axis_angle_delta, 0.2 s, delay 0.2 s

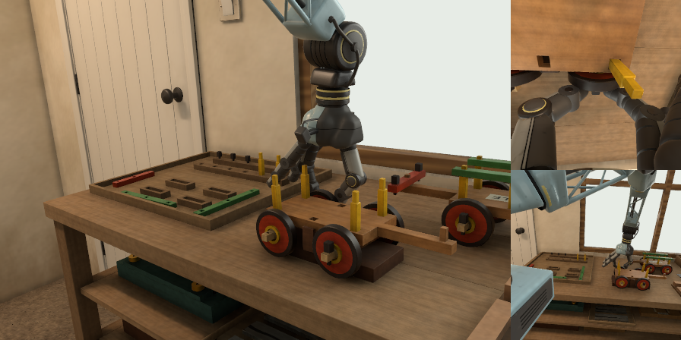R 762 -300 892, 0 9 -100, -12 99 8, 21, tips 0 -23 176, 30 117 164, 0 21 178, -30 112 167. Camera 123 -890 1181, 60 76 -26, 77 -63 -6

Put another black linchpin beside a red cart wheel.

position: 0.1 0.0 0.7; gripper: 2.2; thumb: 0.0 0.0 0.0; index: 0.0 0.8 -0.7; middle: 0.0 0.1 0.1; ring: 0.0 1.2 -0.9
